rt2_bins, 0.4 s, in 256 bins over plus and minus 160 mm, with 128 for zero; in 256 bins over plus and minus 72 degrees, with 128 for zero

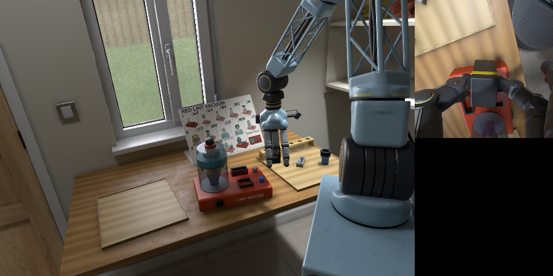R 373 -341 185, 0 -1 -100, -39 92 -1, 29, tips 0 -27 175, 30 95 176, 0 25 177, -30 95 176. Base. Camera 119 649 699, 44 -80 -40, -89 -44 -10

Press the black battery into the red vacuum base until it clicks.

0 177 175 108 128 128 142 230 128 128 128 128 128 128 128 128 128 128 128 128 128 128 128
